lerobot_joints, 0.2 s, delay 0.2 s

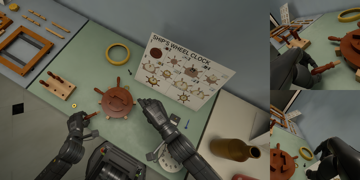R joints 52 35 -75 113 34 -25 26, 423 71 205, 28 50 -82, 39 72 58, 29, tips 15 16 124, 15 77 126, 6 44 74, -10 40 66, -22 39 60. L joints -36 10 -6 135 -36 -69 79, 260 296 44, 31 -1 -95, -52 -84 -16, 6, tips 15 -32 124, 16 -62 125, 7 -45 63, -10 -42 56, -22 -42 51. Torso joints 378. Base. Camera 285 68 788, 30 11 -95, 49 -87 6
{"right_j1.pos": 52.2, "right_j2.pos": 34.5, "right_j3.pos": -74.6, "right_j4.pos": 112.5, "right_j5.pos": 33.6, "right_j6.pos": -24.8, "right_j7.pos": 26.4, "right_grip.pos": 30, "right_thumb_x.pos": 15.3, "right_thumb_y.pos": 16.5, "right_thumb_z.pos": 124.4, "right_index_x.pos": 15.1, "right_index_y.pos": 77.1, "right_index_z.pos": 125.6, "right_middle_x.pos": 6.0, "right_middle_y.pos": 43.5, "right_middle_z.pos": 74.1, "right_ring_x.pos": -9.7, "right_ring_y.pos": 40.1, "right_ring_z.pos": 66.4, "right_little_x.pos": -21.5, "right_little_y.pos": 39.0, "right_little_z.pos": 59.9, "left_j1.pos": -35.6, "left_j2.pos": 9.7, "left_j3.pos": -6.3, "left_j4.pos": 134.9, "left_j5.pos": -35.9, "left_j6.pos": -69.5, "left_j7.pos": 78.6, "left_grip.pos": 6, "left_thumb_x.pos": 15.4, "left_thumb_y.pos": -32.2, "left_thumb_z.pos": 124.0, "left_index_x.pos": 15.7, "left_index_y.pos": -61.6, "left_index_z.pos": 125.2, "left_middle_x.pos": 6.7, "left_middle_y.pos": -44.8, "left_middle_z.pos": 62.7, "left_ring_x.pos": -10.4, "left_ring_y.pos": -42.2, "left_ring_z.pos": 56.0, "left_little_x.pos": -21.9, "left_little_y.pos": -41.7, "left_little_z.pos": 51.2, "t1.pos": 378.0, "forward.pos": 0.0, "left.pos": 0.0, "turn_left.pos": 0.0}

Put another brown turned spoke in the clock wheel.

{"right_j1.pos": 52.2, "right_j2.pos": 34.5, "right_j3.pos": -74.6, "right_j4.pos": 112.5, "right_j5.pos": 33.5, "right_j6.pos": -24.8, "right_j7.pos": 26.4, "right_grip.pos": 30, "right_thumb_x.pos": 15.2, "right_thumb_y.pos": 15.8, "right_thumb_z.pos": 124.6, "right_index_x.pos": 15.1, "right_index_y.pos": 77.2, "right_index_z.pos": 125.6, "right_middle_x.pos": 6.0, "right_middle_y.pos": 43.0, "right_middle_z.pos": 74.3, "right_ring_x.pos": -9.7, "right_ring_y.pos": 39.5, "right_ring_z.pos": 65.9, "right_little_x.pos": -21.4, "right_little_y.pos": 39.1, "right_little_z.pos": 59.8, "left_j1.pos": -34.2, "left_j2.pos": 11.1, "left_j3.pos": -8.4, "left_j4.pos": 133.2, "left_j5.pos": -36.3, "left_j6.pos": -70.1, "left_j7.pos": 82.6, "left_grip.pos": 0, "left_thumb_x.pos": 16.3, "left_thumb_y.pos": -43.6, "left_thumb_z.pos": 120.9, "left_index_x.pos": 17.4, "left_index_y.pos": -51.6, "left_index_z.pos": 122.0, "left_middle_x.pos": 6.6, "left_middle_y.pos": -44.9, "left_middle_z.pos": 62.8, "left_ring_x.pos": -10.6, "left_ring_y.pos": -42.5, "left_ring_z.pos": 55.8, "left_little_x.pos": -21.5, "left_little_y.pos": -41.7, "left_little_z.pos": 51.2, "t1.pos": 377.8, "forward.pos": 0.0, "left.pos": -0.1, "turn_left.pos": 0.0}
